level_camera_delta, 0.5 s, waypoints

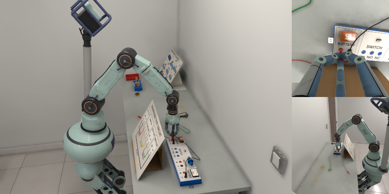R 125 972 1331, -1 100 -3, -27 -3 -96, 0, tips 0 -7 146, 7 4 147, -7 4 147. Base. Camera 1054, -2 47 88, 100 4 0

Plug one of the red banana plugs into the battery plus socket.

R500510500500500500500t500508496i489493494m510494494 B500500500
